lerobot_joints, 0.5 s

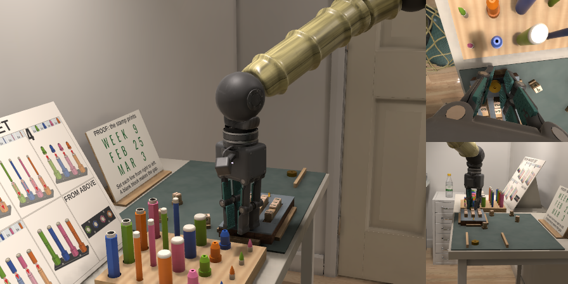R joints 107 6 69 109 -79 -66 -8, 547 202 828, -1 0 -100, 96 28 0, 22. Torso joints 559. Camera -220 688 1236, 84 -47 -27, -49 -87 -3
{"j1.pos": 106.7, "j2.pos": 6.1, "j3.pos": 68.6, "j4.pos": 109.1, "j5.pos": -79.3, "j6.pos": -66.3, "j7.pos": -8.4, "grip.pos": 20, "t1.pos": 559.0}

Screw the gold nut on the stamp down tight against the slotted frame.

{"j1.pos": 107.8, "j2.pos": 5.6, "j3.pos": 67.4, "j4.pos": 108.5, "j5.pos": -78.2, "j6.pos": -65.2, "j7.pos": 10.1, "grip.pos": 12, "t1.pos": 559.1}
